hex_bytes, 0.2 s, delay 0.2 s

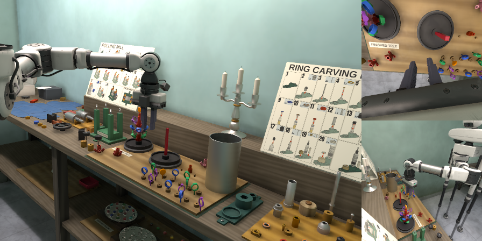R -95 310 1024, 0 100 1, 91 0 -41, 23. Camera 461, 2 27 96, 100 -7 0

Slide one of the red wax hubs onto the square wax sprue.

86166A9207F37FE54FC9A
